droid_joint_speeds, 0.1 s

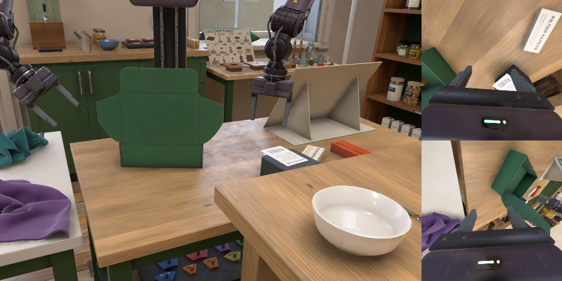R joints 59 58 -89 76 -44 33 76, 491 -238 169, 5 70 -71, -56 61 56, 70. L joints 75 70 -112 101 -48 -11 93, 409 350 138, 10 -6 -99, 40 92 -2, 89. Torso joints 901. Base. Camera 1432 162 484, -92 1 -38, 0 100 3

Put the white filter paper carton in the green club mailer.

[0.01, 0.01, 0.01, 0.02, -0.01, 0.00, 0.01, 0.36, 0.24, 0.34, -0.40, -0.48, 0.31, 0.54, -0.96, 0.19, -0.007, 0.000, 0.000, 0.00]
